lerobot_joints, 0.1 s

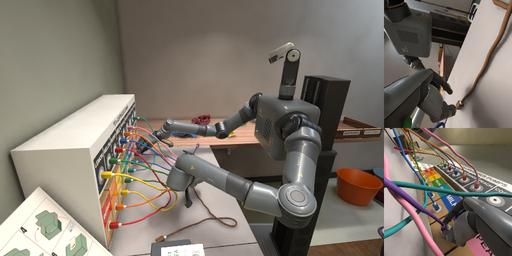R joints 36 24 -12 75 92 -40 -83, 758 -88 72, 67 38 -64, 19 75 64, 1, tips 14 33 123, 24 58 125, 6 45 63, -14 43 56. L joints 28 62 -29 106 130 -82 -128, 456 151 50, 20 -68 -70, 87 46 -20, 13, tips 16 -26 123, 25 -67 125, 6 -44 74, -13 -40 66. Torso joints 553. Base. Camera 480 912 567, -1 -94 -33, -100 1 1
{"right_j1.pos": 35.6, "right_j2.pos": 24.4, "right_j3.pos": -12.3, "right_j4.pos": 74.6, "right_j5.pos": 91.5, "right_j6.pos": -40.0, "right_j7.pos": -82.7, "right_grip.pos": 1, "right_thumb_x.pos": 14.4, "right_thumb_y.pos": 33.5, "right_thumb_z.pos": 123.3, "right_index_x.pos": 24.5, "right_index_y.pos": 57.9, "right_index_z.pos": 124.8, "right_middle_x.pos": 5.6, "right_middle_y.pos": 44.7, "right_middle_z.pos": 63.4, "right_ring_x.pos": -13.6, "right_ring_y.pos": 42.8, "right_ring_z.pos": 56.2, "left_j1.pos": 28.2, "left_j2.pos": 62.5, "left_j3.pos": -29.1, "left_j4.pos": 106.5, "left_j5.pos": 129.6, "left_j6.pos": -82.1, "left_j7.pos": -127.8, "left_grip.pos": 13, "left_thumb_x.pos": 16.4, "left_thumb_y.pos": -25.8, "left_thumb_z.pos": 123.2, "left_index_x.pos": 25.3, "left_index_y.pos": -66.7, "left_index_z.pos": 125.2, "left_middle_x.pos": 5.6, "left_middle_y.pos": -43.9, "left_middle_z.pos": 74.5, "left_ring_x.pos": -13.1, "left_ring_y.pos": -39.9, "left_ring_z.pos": 66.4, "t1.pos": 552.6, "forward.pos": 0.0, "left.pos": 0.0, "turn_left.pos": 0.0}

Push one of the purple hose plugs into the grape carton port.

{"right_j1.pos": 36.1, "right_j2.pos": 24.2, "right_j3.pos": -12.2, "right_j4.pos": 73.8, "right_j5.pos": 91.7, "right_j6.pos": -39.9, "right_j7.pos": -83.2, "right_grip.pos": 0, "right_thumb_x.pos": 18.9, "right_thumb_y.pos": 56.5, "right_thumb_z.pos": 114.8, "right_index_x.pos": 22.5, "right_index_y.pos": 37.0, "right_index_z.pos": 115.3, "right_middle_x.pos": 5.6, "right_middle_y.pos": 44.8, "right_middle_z.pos": 63.3, "right_ring_x.pos": -13.4, "right_ring_y.pos": 42.4, "right_ring_z.pos": 56.5, "left_j1.pos": 28.3, "left_j2.pos": 62.3, "left_j3.pos": -29.2, "left_j4.pos": 106.2, "left_j5.pos": 129.6, "left_j6.pos": -82.2, "left_j7.pos": -127.8, "left_grip.pos": 13, "left_thumb_x.pos": 16.5, "left_thumb_y.pos": -25.9, "left_thumb_z.pos": 123.2, "left_index_x.pos": 25.1, "left_index_y.pos": -66.7, "left_index_z.pos": 125.2, "left_middle_x.pos": 5.6, "left_middle_y.pos": -43.9, "left_middle_z.pos": 74.6, "left_ring_x.pos": -13.3, "left_ring_y.pos": -40.0, "left_ring_z.pos": 65.7, "t1.pos": 552.6, "forward.pos": 0.1, "left.pos": 0.0, "turn_left.pos": 0.0}
